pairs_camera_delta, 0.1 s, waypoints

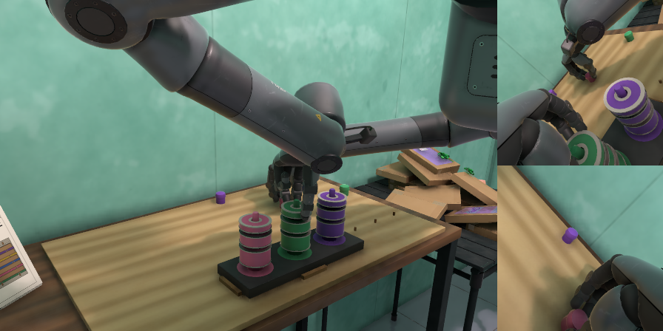R 88 80 1084, 0 95 31, -79 -19 58, 23, tips 17 25 123, 25 65 124, 6 65 125, -13 40 67. L 93 72 804, -1 95 31, 24 30 -92, 49, tips 17 -15 124, 26 -79 125, 6 -81 124, -13 -42 57. Camera 447, 0 -95 -31

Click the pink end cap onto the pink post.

R: position x=+0 y=-1 z=+0 grip=-1 index index_x=+0 index_y=-2 index_z=+0 ring ring_x=+0 ring_y=+0 ring_z=+0 | L: position x=+0 y=+0 z=+0 rotation rx=+0.1 ry=-0.4 rz=+0.0 grip=+2 thumb thumb_x=+0 thumb_y=+1 thumb_z=+0 index index_x=+0 index_y=-1 index_z=+0 middle middle_x=+0 middle_y=-1 middle_z=+0 ring ring_x=+0 ring_y=+1 ring_z=+0
